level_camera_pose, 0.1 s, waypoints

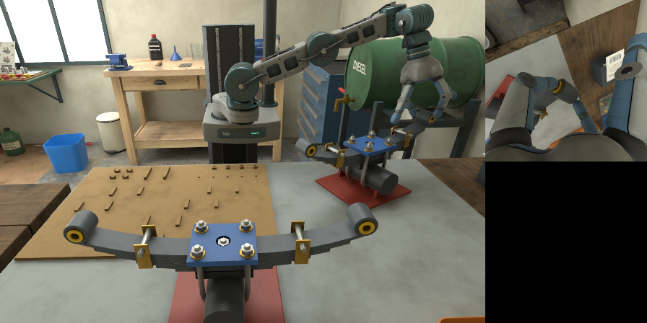R 534 290 845, 26 94 -21, 39 -30 -87, 47, tips 0 -34 157, 124 0 138, 0 32 157, -124 0 138. Base. Camera 487, -1 46 89, 100 2 0
R633573461526594479539470413047t500500500i500500500m500500500r500500500 B500500500

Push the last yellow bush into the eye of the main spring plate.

R633573461526594479539470413038t500504500m500494500
